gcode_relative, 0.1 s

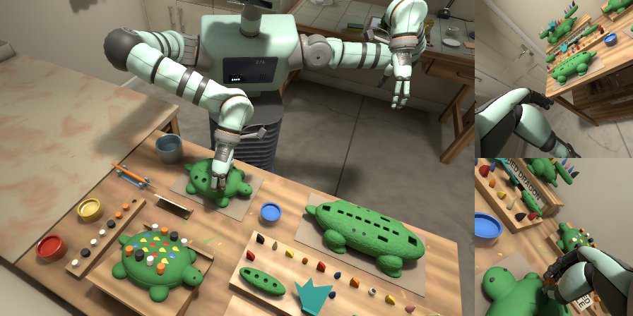R 592 -112 70, 4 -5 -100, 91 -42 6, 8, tips 12 29 103, 20 46 105, 4 52 105. L 411 359 206, 0 0 -100, -100 0 0, 81, tips 13 10 103, 18 -89 104, 3 -90 105. Base. Camera 1004 -112 632, -67 6 -74, 7 100 2

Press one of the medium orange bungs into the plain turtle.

T1 G91 G1 X-0.3 Y0.1 Z2.1 A0.0 B0.0 C0.0 S10.4
T1 M100 (thumb) -0.1 -1.6 0.2
T1 M100 (index) 0.1 1.7 0.0
T1 M100 (middle) 0.0 1.1 0.1
